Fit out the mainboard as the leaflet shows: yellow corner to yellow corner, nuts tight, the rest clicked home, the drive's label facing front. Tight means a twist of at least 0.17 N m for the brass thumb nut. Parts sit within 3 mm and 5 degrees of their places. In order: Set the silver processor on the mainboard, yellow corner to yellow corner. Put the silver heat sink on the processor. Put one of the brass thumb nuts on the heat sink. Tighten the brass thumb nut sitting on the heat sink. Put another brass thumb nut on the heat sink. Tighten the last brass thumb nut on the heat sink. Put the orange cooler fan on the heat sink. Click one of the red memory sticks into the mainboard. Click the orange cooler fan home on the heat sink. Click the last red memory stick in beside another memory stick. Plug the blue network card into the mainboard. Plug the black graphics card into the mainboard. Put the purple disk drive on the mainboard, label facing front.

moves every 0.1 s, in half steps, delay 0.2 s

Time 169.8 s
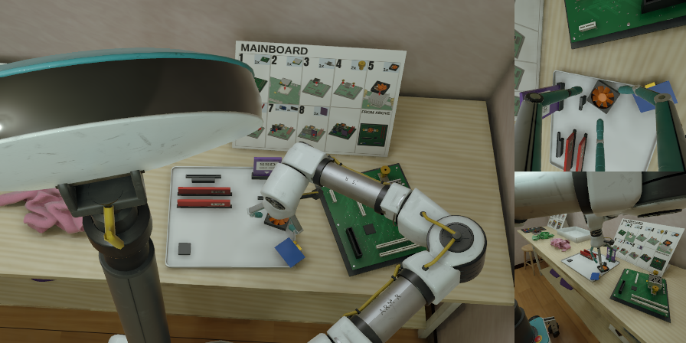C562 R525857411503596527464526410081t500453700i541524700m459523699e596761347

R498504502481500502500
R497510505469500503500
R496516507462498504500
R497520505464498504500
R497524503472498504500
R498522500483500502500
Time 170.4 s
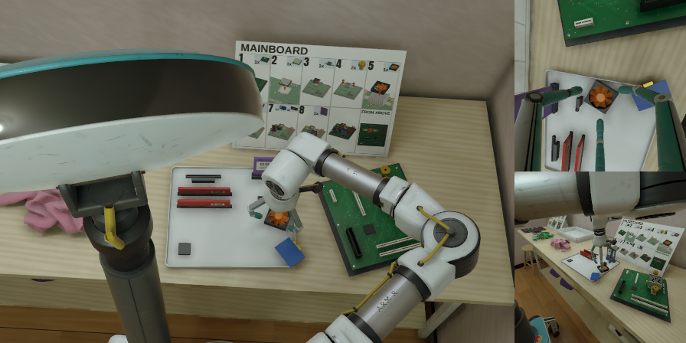C562 R525858411502599514464513408081t500453700i541524700m459523699e593762351

R497518497
R498510498
hold
hold
Rt500503500i498498500m503499500
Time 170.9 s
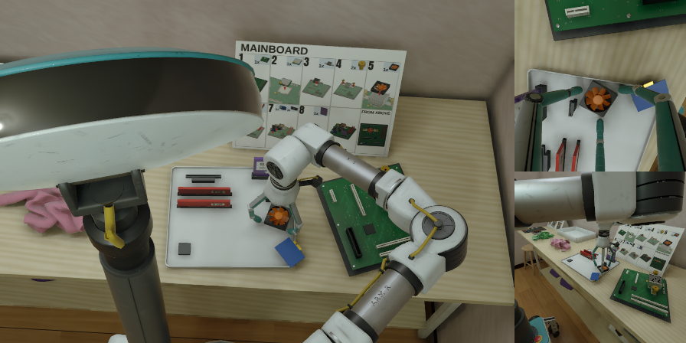C562 R525863410500600501464501407081t500453700i541524700m459523699e591766354

Rt500505500i496497500m504498500
Rt500505500m504498500
Rt500505500i495498500m504497500
Rt500505500i495498500m504497500
Rt500505500i495498500m504498500
